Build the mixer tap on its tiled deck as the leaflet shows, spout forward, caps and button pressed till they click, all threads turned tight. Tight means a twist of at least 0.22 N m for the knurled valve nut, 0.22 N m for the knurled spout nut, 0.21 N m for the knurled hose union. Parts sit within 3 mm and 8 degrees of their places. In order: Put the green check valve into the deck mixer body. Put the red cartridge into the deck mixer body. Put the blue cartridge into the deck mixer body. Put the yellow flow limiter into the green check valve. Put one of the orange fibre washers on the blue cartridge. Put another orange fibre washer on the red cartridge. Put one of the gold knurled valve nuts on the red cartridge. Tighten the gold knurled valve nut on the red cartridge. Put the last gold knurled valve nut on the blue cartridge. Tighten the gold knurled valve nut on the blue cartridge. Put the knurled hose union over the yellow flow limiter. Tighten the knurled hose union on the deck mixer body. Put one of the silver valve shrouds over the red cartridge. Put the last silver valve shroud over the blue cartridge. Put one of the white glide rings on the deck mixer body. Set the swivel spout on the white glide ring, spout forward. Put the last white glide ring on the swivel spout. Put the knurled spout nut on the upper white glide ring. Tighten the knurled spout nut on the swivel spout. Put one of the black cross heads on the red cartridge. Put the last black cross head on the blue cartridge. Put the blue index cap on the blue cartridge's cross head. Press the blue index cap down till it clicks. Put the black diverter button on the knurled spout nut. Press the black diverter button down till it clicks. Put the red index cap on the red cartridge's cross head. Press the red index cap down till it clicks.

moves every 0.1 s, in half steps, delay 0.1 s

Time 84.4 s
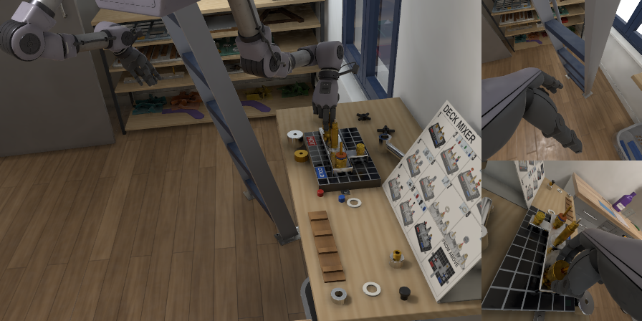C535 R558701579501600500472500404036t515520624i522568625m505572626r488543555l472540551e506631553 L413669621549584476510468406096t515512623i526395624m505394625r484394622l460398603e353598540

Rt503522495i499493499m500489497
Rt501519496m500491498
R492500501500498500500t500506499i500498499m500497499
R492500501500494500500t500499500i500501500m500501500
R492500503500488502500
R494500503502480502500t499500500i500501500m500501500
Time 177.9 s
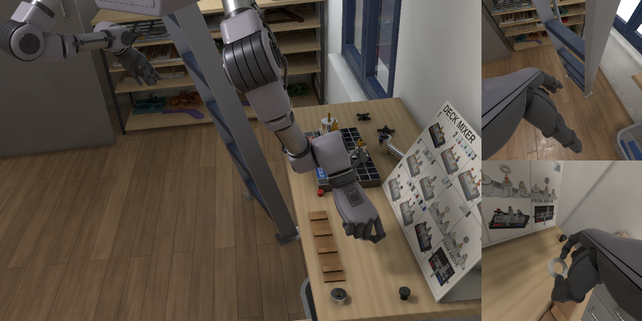C535 R557704455500600500545500411018t515523609i523569610m505545565r488541558l473539552e502592453 L413669621548584476510468406096t515512623i526395624m505394625r484394622l460398603e353599540

R503468608500496500500
R501468606
R501470608502496500500
R503470610502496500500
R503472610500496500500
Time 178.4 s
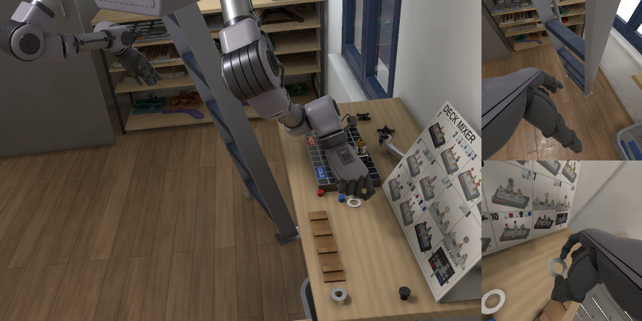C535 R557695486500600500548500412018t515523609i523569610m505545565r488542557l472540552e500601458 L413669621548584476510468406096t515512623i526395624m505394625r484394622l460398603e353599540

R501474608500496500500
R501474608500496500500
R501474610500496500500
R501474610
R501478608500496500500t501505498i500495498
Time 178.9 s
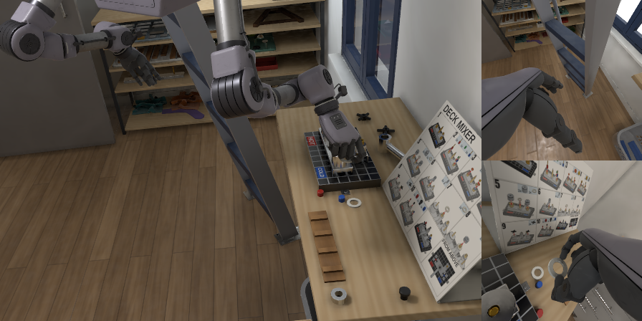C535 R557688512500600500551500414018t515523609i523569610m505545565r488542557l472540552e493616472 L413669621548584476510468406096t515512623i526395624m505394625r484394622l460398603e353599540

R501478608
R501480610500496500500
R501482608
R501486604
R500490596500498500500
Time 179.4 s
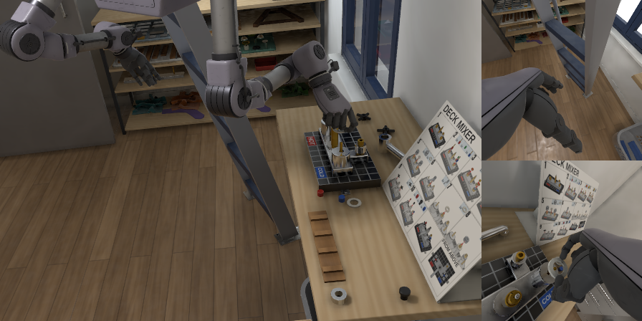C535 R557682544500600500553500415018t515523608i523569610m505545565r488542557l472540552e485634508 L413669621548584476510468406096t515512623i526395624m505394625r484394622l460398603e353599540

R501500576
R501506556
R500506528
R501502508502498500500
hold
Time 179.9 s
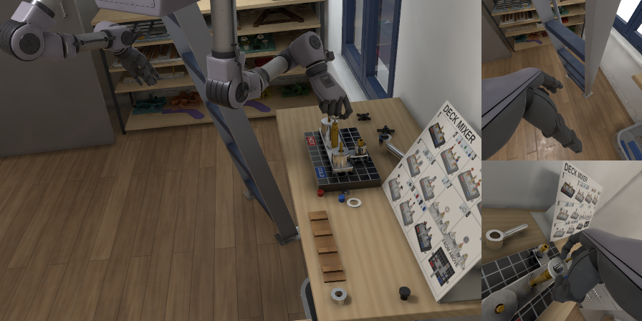C535 R557683556500600500554500416018t515523608i523569610m505545565r488542557l472540552e483636521 L413669621548584476510468406096t515512623i526395624m505394625r484394622l460398603e353599540

hold
R498518500
R496536500
R496544500
R500542500
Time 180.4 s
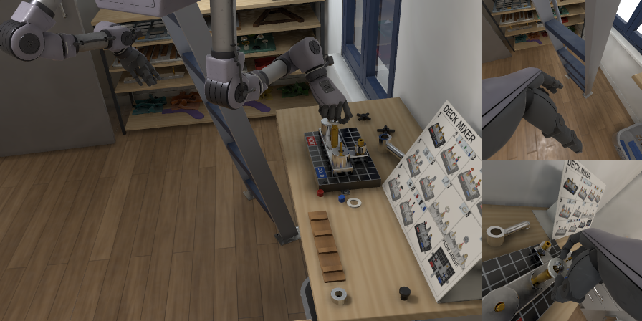C535 R556688556500600500554500416018t515523608i523569610m505545565r488542557l472540552e483636521 L413669621548584476510468406096t515512623i526395624m505394625r484394622l460398603e353599540

R500534500
R500524500
R500512500
R500504500
hold
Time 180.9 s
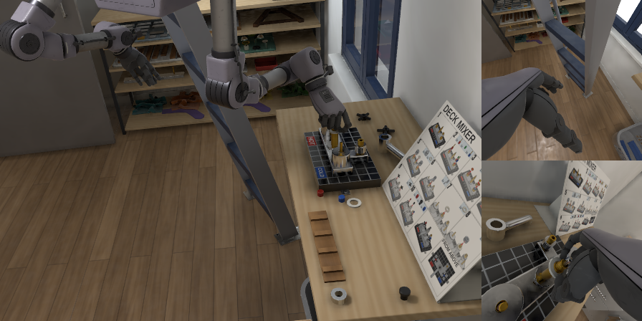C535 R556694556500600500554500416019t515523608i523569610m505545565r488542557l472540552e483636521 L413669621548584476510468406096t515512623i526395624m505394625r484394622l460398603e353599540

hold
R498518498513500487500t501502499i500498499
R496538496526502472500t499500500i500499500
R493550493531502463500t500499500i500501500
R496550496531500465500
R498540498520498478500t500498500i500502500
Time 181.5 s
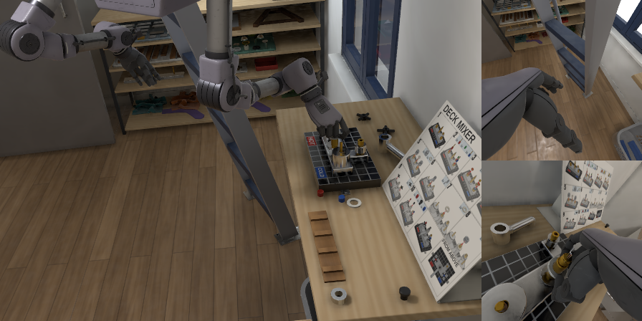C535 R556701556516598514554504416019t515523608i523569610m505545565r488542557l472540552e477634516 L413669621548584476510467406096t515512623i526395624m505394625r484394622l460398603e353599540

R498528500t500495500i500505500m500499504r500499504l500499503
R502512502t501494500i501507500m500499507r500499505l500498505
R502500500m500499507r500498506l500498506
R500478498m500500505r500499505
R500452500m500500503
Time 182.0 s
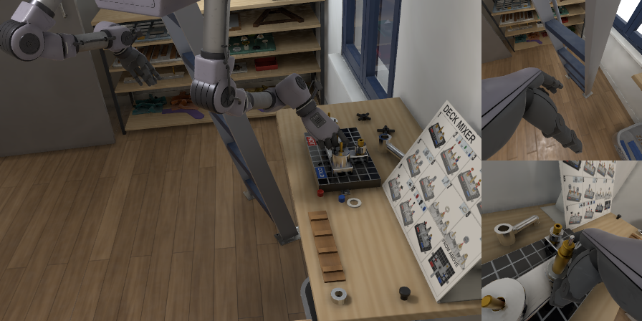C535 R556706556525594523555506417028t515517608i524576610m505543571r489541562l473538557e475634513 L413669621548584476510468406096t515512623i526395624m505394625r484394622l460398603e353599540

R500424500r500500502l500500501
R504410502500496500500r500500501l500500501
R533420505494478504500m500500501r500500501
R563448511489454509500
R590486514483436512500
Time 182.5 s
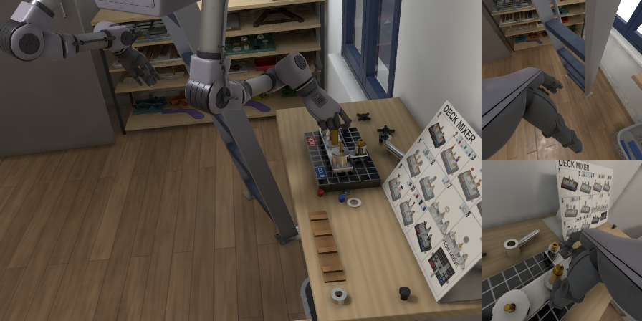C535 R558689557522595524560506420029t516516608i524577610m505543574r489540566l473538559e474633509 L412669621548584476510468406096t515512623i526395624m505394625r484394622l460398603e353599540

R598520518479426512500
R598540518477422508500
R598546520476420506500
R592546518478426502500
R584540517480438500500
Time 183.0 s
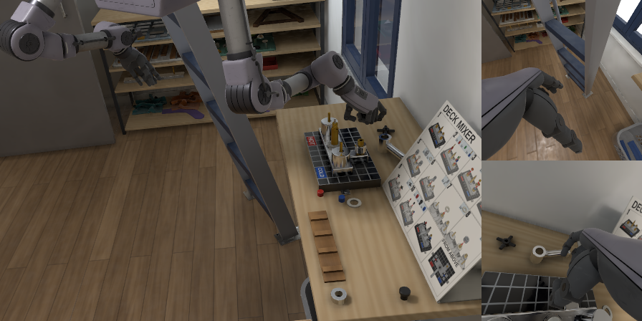C535 R582693561501599512596502473029t516516608i524577610m505543574r489540566l473538559e500633505 L413669621549584476510467406096t515512623i526395624m505394625r484394622l460398603e353598540

R569534512486454497500
R553524509492470497500
R527512506496484498500
hold
R500502500
